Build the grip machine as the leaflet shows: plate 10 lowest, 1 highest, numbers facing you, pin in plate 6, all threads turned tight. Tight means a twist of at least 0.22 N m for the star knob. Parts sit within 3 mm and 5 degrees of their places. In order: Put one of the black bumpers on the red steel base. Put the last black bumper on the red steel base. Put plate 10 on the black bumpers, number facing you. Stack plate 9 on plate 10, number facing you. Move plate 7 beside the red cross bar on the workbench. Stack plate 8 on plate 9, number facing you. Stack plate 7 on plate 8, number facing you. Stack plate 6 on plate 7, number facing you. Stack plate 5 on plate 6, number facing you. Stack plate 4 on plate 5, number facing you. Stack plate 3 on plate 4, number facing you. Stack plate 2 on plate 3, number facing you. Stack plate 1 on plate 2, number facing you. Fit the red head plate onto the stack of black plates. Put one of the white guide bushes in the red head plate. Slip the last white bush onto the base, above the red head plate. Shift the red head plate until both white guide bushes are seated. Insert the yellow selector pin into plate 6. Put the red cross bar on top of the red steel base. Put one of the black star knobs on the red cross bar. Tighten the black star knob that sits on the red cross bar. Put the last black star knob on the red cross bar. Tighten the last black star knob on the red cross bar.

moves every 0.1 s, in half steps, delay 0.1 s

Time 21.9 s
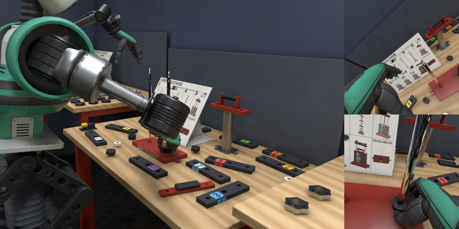C515 R497612537484588544594499535020t515524624i515574626m507545563r490543556l478542551e497549426 L453527574500600501418500442096t515512623i521394624m504394625r487393622l472396602e357507585

Rt500493500i500504500m500500502r500499501l500499501
Rt500489500i500508499m500499505r500499502
Rt500489500i500506499m500500506r500498506l500499504
Rt500494500i500502500m499500506r500499504
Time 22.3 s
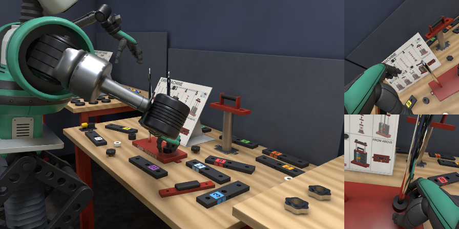C515 R497612537484589544594499535032t515516624i515581625m507544567r490542557l478541552e497549426 L453527574500600501418500442096t515512623i521394624m504394625r487393622l472396602e357507585

Rt500499500m499500505r500499506l501499506
Rm500499504r500499505l501500503
Rm500499503l500500503
Rr500500502l500500502
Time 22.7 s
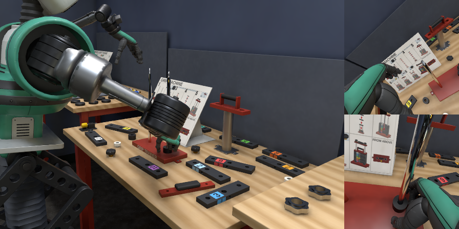C515 R497612537484589544594499535035t515513624i515581626m506544573r490540565l478540557e497549426 L453527574500600501418500442096t515512623i521394624m504394625r487393622l472396602e357507585

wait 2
Rl501499501 Lm500501500
Li498500500m500515500r500508501l500501501
Li496500500m500547485r500538496l502520507
Li495500500m501554465r502562471l505552498
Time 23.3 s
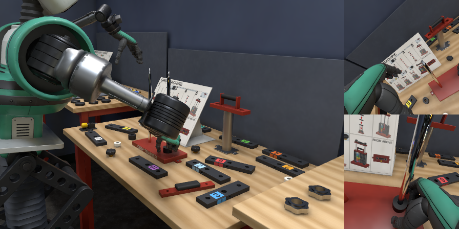C515 R497612537484589544594499535034t515513624i515581626m506543574r490540566l479539560e497549426 L453527574500600501418500442096t515512623i520394624m504405625r487400622l472397603e357507585

Lm502539454r502552451l507561471
Li498500500m502516466r503524452l505539452
Lr501504474l502512465
Ll500499484
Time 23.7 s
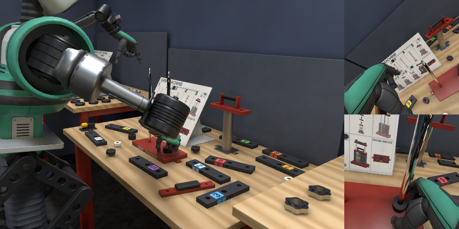C515 R497612537484589544594499535034t515513624i515581626m506543574r490540566l479539560e498549426 L453527574500600501418500442072t515512623i516395624m506456577r490460571l479462569e357507585

hold
R500496496 L498508504498502498500t500495501i500505501l500499497
R502490492 L495524512494504496500t500489502i500511502
R507480484 L491548525490506493500t500488501i500512501
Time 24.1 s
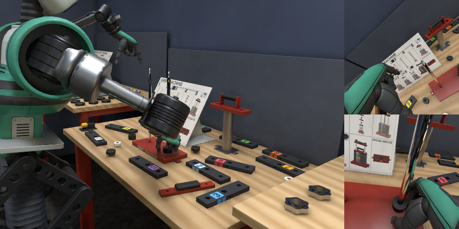C515 R497612537484589544594499535034t515513624i515581626m506543574r490540566l479539560e498549425 L453528574501600500418500443067t515509624i515398625m506457575r490460567l478461560e354508585

R510468471500500502500 L488576539483508489500t500488500i500513500
R514464463e514472461 L485598547479512487500t500490500i500511500
R516464459e512470457 L483610549479512487500t500489500i500505500
R514472463e508476462 L485616547479512487500t500495500i500505500
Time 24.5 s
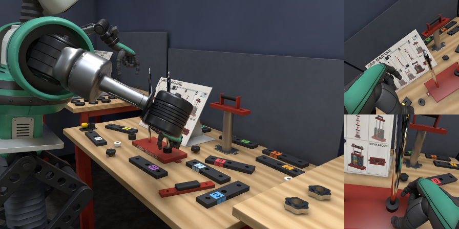C515 R499606530484588544594500535034t515513624i515581626m506543574r490540566l479539560e500544417 L451545582507599487414499449044t515494625i515414625m506457575r490460567l478461560e342514582

R513480473 L486616545481510487500t500497500
R507490484 L486620541481510489500m500500499
L486620539483510489500t500489499i500511499m500500497r500499498l501500498
L488622539483508491500t500501500i500501500m500500499r500500499l501500500
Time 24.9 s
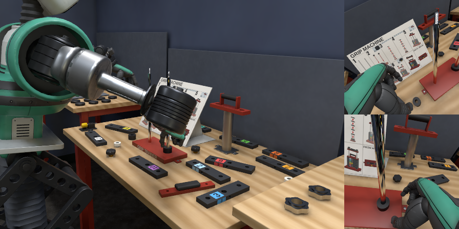C515 R501602525484588544594500535034t515513624i515581626m506543574r490540566l479539560e500541413 L449569590513595472410499457037t515489625i515419625m506457574r490460566l478461560e337518580

L488622537483508491500t500501500m500500501
L490620533486508493500r500500501
L490614531488506493500
L491596527490504495500e537530510
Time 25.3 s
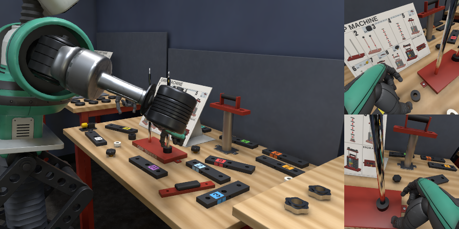C515 R501602525484588544594500535034t515513624i515581626m506543574r490540566l479539560e500541413 L447594597516590460407500463035t515488625i515419625m506457574r490460566l479461560e343524582

L493570518492504496500
L499538510
L498518502
hold
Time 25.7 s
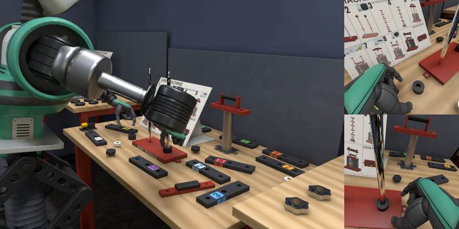C515 R501602525484588544594500535034t515513624i515581626m506543574r490540566l479539560e500541413 L447606600517587454406500465035t515488625i515419625m506457574r490460566l479461560e347528583

hold
hold
hold
L506504494
L513510483
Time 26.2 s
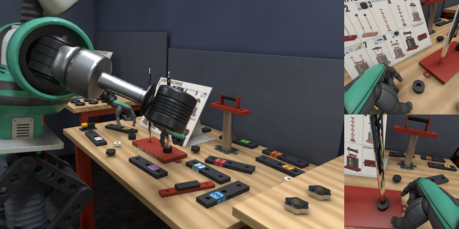C515 R501602525483588544594500535034t515513624i515581626m506543574r490540566l479539560e500541413 L447606600517588455406500465035t515488625i515419625m506457574r490460566l479461560e348528583

L522520471
L530526464t500496500i500503500
L526530467m500500499r500500499
L520528471t500491499i500508499m500500497r500500498l500500498
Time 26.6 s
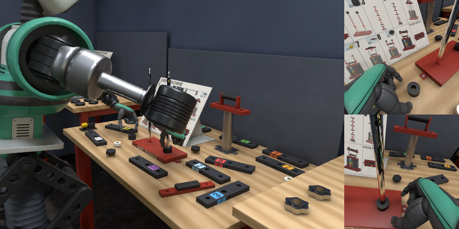C515 R501602525484588544594500535034t515513624i515581626m506543574r490540566l479539560e500541413 L452611594517588455406500465033t515486625i515421625m506457574r490460566l479461560e351531583

L511526477t500499500i500502500m499500500r499500500l500501500
L507522482500500498500t500495500i500505500m500500499r500500499l500500499
L503514490t500498500m500500502r500500501l500500501
Lt500496500i500504500
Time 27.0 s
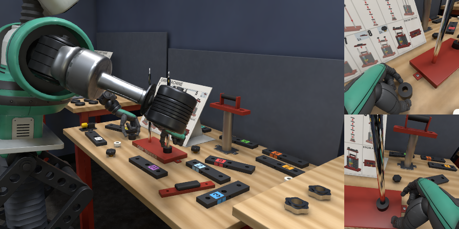C515 R501602525484588544594500535034t515513624i515581626m506543574r490540566l479539560e500541413 L454616590517587455406500465024t515481624i515426625m506457573r490460565l479461559e353533583

Lt500496500i500504500
L500500500i500504500
Lt500499500i500501500
Lt500497499i500503499m500500499
Lt500492498i500507498m500500497r500500497l500500498
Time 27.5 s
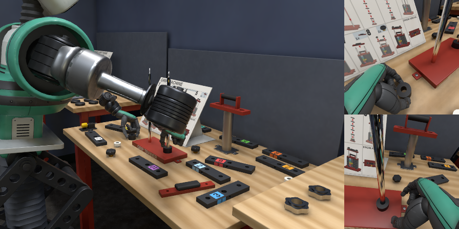C515 R501602525484588544594500535034t515513624i515581626m506543574r490540566l479539560e500541413 L454617589517587455406500465020t515478624i516429625m506457574r490460566l479461560e353533583

Lt500489498i501511498l501500497
Lm500500497r500500497
Lt500489498m500500497r500500497l501499497
Lt501489498i501510498m500500497r500500497
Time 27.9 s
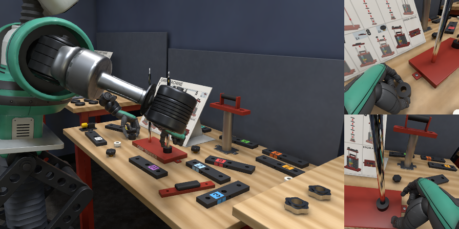C515 R501602525484588544594500535034t515513624i515581626m506543574r490540566l479539560e500541413 L454617589517587455406500465018t515476624i515431625m506457571r490460563l479461557e353533583

Lm500500497r500500497l500500498
L500498500m500500497r500500497l500500498
L500490500
L500478500m500500497r500499498l500499498
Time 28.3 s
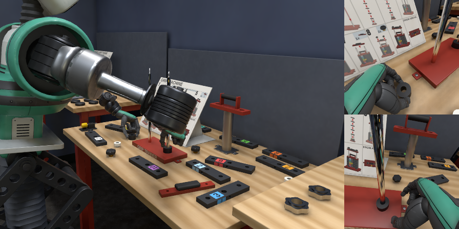C515 R501602525483588544594500535034t515513624i515581626m506543574r490540566l479539560e500541413 L454616589517587455406500465018t515476624i515430625m506457567r490460559l479460554e353533583

L500458500
L500440500
L504422500m500499498r500499499l500499499e480464501
L506410500e482462501
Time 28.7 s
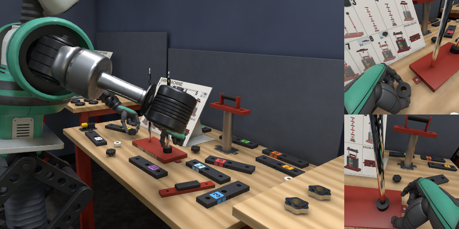C515 R501602525483588544594500535034t515513624i515581626m506543574r490540566l479539560e500541413 L454607590517588455406500465018t515476624i515430625m506456564r490459558l478459552e350528583

L510396501
L514386501498500500500m500499500r499499499
L518380501
L518380501
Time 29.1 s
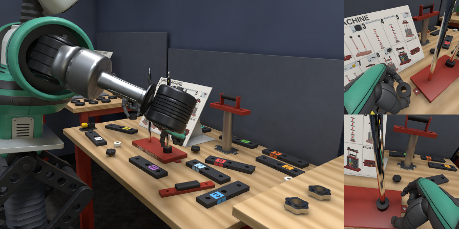C515 R501602525483588544594500535034t515513624i515581626m506543574r490540566l479539560e500541413 L456585590518587455407500464019t515476624i515430625m506455563r490458556l478458551e346521583

L518380499
L520380493
L523380487
L527382482e527474509
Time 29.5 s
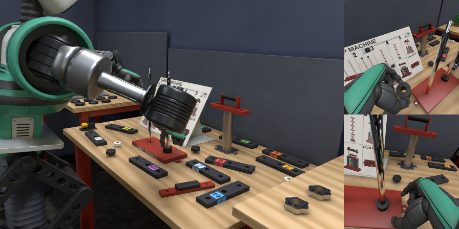C515 R501602525483588544594500535034t515513624i515581626m506543574r490540566l479539560e500541413 L460560589517588455407500464019t515476624i515430625m506455563r490458556l478458551e347517584

L531384476e529470508
L534388470
L538400462
L542412458498500500500
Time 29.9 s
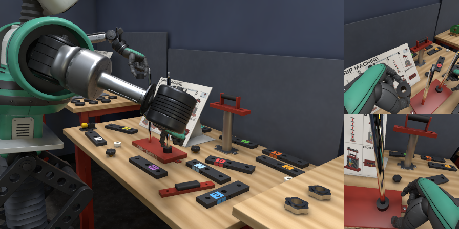C515 R501602525483588544594500535034t515513624i515581626m506543574r490540566l479539560e500541413 L466536583517588455407500465019t515476624i515430625m506455563r490458556l478458551e354511585

L536436464
L525458475
L511480487
hold
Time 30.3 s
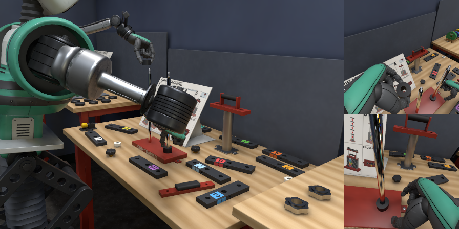C515 R501602525483588544594500535034t515513624i515581626m506543574r490540566l479539560e500541413 L473524577517587455407500464019t515476624i515430625m506455563r490458556l478458551e361508586

hold
hold
L504502492
L505502482
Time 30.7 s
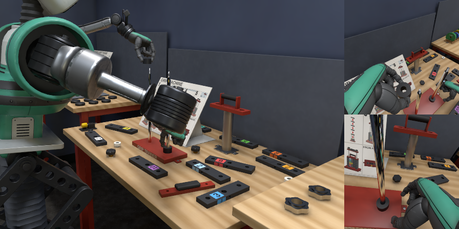C515 R501602525484588544594500535034t515513624i515581626m506543574r490540566l479539560e500541413 L473524577517587454407500464019t515476624i515430625m506455563r490458556l478458551e361508586

L508504469
L512504461502500500500
L514506459
L512508463e504490500
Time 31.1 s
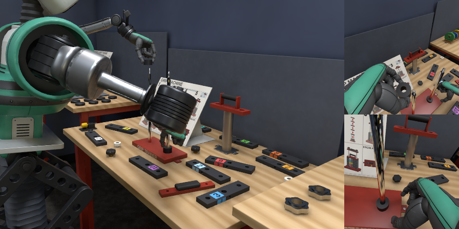C515 R501602525484588544594500535034t515513624i515581626m506543574r490540566l479539560e500541413 L475525570517588455407500464019t515476624i515430625m506455563r490458556l478458551e363508586

L507512474e504496500
L503514486e498500500
L502522494e496504500
L500524498e496508500
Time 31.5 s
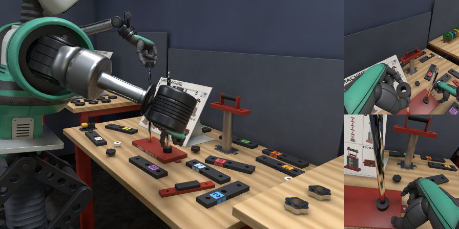C515 R501602525483588544594500535034t515513624i515581626m506543574r490540566l479539560e500541413 L476528565517588455407500464019t515476624i515430625m506455563r490458556l478458551e363508586

L498526500e494508500
L498526500e496508500
L500518500
L500512500
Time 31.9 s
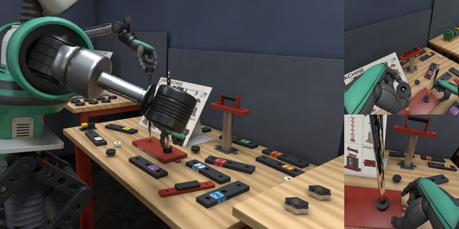C515 R501602525483588544594500535034t515513624i515581626m506543574r490540566l479539560e500541413 L476533565517588455407500464019t515476624i515430625m506455563r490458556l478458551e362509586

L500508500
Lt500490498i502511498r500499499
hold
hold
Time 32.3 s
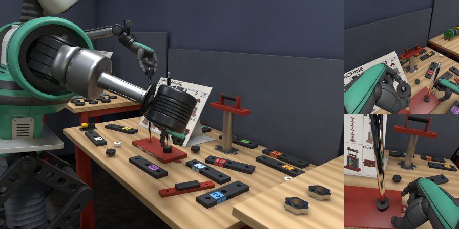C515 R501602525483588544594500535034t515513624i515581626m506543574r490540566l479539560e500541413 L476535565517588455407500464019t515476624i516430625m506455563r490457556l478458551e362510586

hold
L500512498
L498528498
L498552500
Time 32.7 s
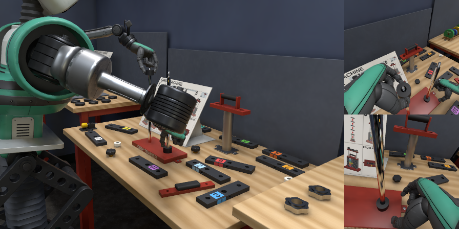C515 R501602525484588544594500535034t515513624i515581626m506543574r490540566l479539560e500541413 L476536565517588455407500464019t515476624i516430626m506455563r490457556l478458551e361511586

L498572500
L498586500
L498592498
L498592498
